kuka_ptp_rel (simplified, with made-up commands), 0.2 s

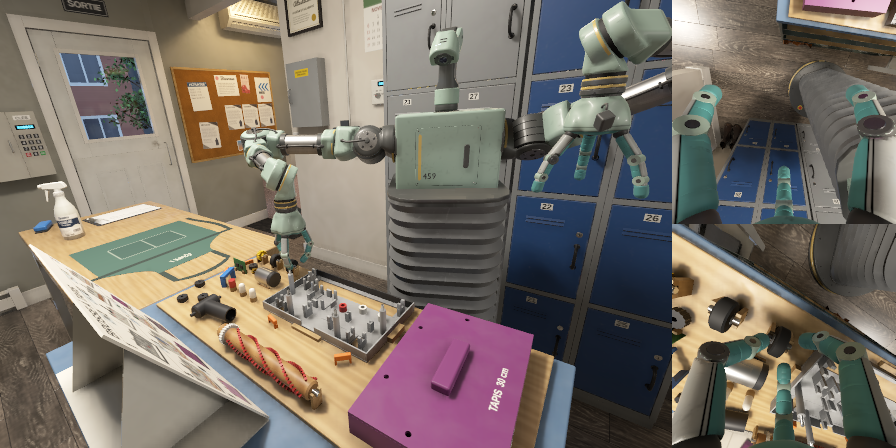R joints 21 95 -35 136 -125 92 133, 272 -413 60, 0 0 -100, 43 90 0, 39, tips 0 -27 146, 24 14 146, -24 14 146. L joints 127 52 -97 127 -97 116 -41, 344 224 288, 0 0 -100, 21 -98 0, 142, tips 0 82 147, 71 -41 147, -71 -41 147. Torso joints 368. Base. Camera 1006 -72 445, -91 -25 -34, -24 97 -7

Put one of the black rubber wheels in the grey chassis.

R: GRIP(31.4)
R: SET_thumb({thumb_x 0.0, thumb_y 4.1, thumb_z 0.0})
R: SET_index({index_x -3.8, index_y -2.4, index_z -0.1})
R: SET_middle({middle_x 4.4, middle_y -2.1, middle_z -0.1})
